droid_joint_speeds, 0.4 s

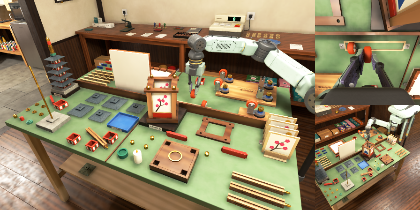R joints 56 103 -79 88 103 -101 -48, 761 -94 110, 0 0 -100, 99 -12 0, 20. Torso joints 594. Base. Camera 615 829 642, 30 -77 -56, -94 -33 -5

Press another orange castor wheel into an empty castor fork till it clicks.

[0.38, 0.17, 0.19, 0.19, 0.24, -0.12, 0.74, 0.90, 0.003, 0.000, 0.000, 0.000]
